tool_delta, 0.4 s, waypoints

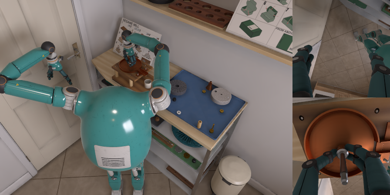R -121 1052 1343, 4 100 1, 72 -2 -69, 15, tips 0 -16 145, 12 16 146, -12 15 146. L -539 959 1061, 1 100 0, 93 -1 -37, 126, tips 0 75 145, 12 -74 147, -12 -74 147. Base. Camera 1198, 0 73 69, 100 0 0

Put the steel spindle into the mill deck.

R502501502496497608486t500527485i500478491m500479491 L500500500 B500500500
